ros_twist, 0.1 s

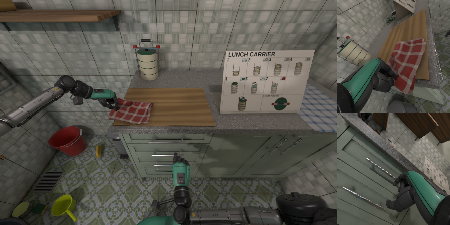R 390 -35 761, 77 0 -63, 63 0 77, 31, tips 15 15 125, 15 78 125, 6 43 74, -10 40 66, -21 39 60. L 584 281 937, 7 -11 -99, -57 81 -13, 0, tips 4 -47 120, 18 -51 123, 6 -45 63, -10 -43 56, -22 -42 51. Base. Head 0 40. Camera 114 0 1363, 72 0 -69, 0 -100 0

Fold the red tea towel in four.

right_twist: {linear: {x: 0.000, y: 0.000, z: 0.000}, angular: {x: 0.00, y: 0.00, z: 0.00}}
right_gripper: {position: 0.031}
right_thumb: {thumb_x: 0.000, thumb_y: 0.000, thumb_z: 0.000}
right_index: {index_x: 0.000, index_y: 0.000, index_z: 0.000}
right_middle: {middle_x: 0.000, middle_y: 0.000, middle_z: 0.000}
right_ring: {ring_x: 0.000, ring_y: 0.000, ring_z: 0.000}
right_little: {little_x: 0.000, little_y: 0.000, little_z: 0.000}
left_twist: {linear: {x: 0.003, y: -0.005, z: -0.005}, angular: {x: -0.04, y: 0.00, z: 0.48}}
left_gripper: {position: 0.000}
left_thumb: {thumb_x: 0.000, thumb_y: 0.000, thumb_z: 0.000}
left_index: {index_x: 0.000, index_y: 0.000, index_z: 0.000}
left_middle: {middle_x: 0.000, middle_y: 0.000, middle_z: 0.000}
left_ring: {ring_x: 0.000, ring_y: 0.000, ring_z: 0.000}
left_little: {little_x: 0.000, little_y: 0.000, little_z: 0.000}
cmd_vel: {linear: {x: 0.000, y: 0.000}, angular: {z: 0.00}}
head: {pan: 0.00, tilt: 0.00}
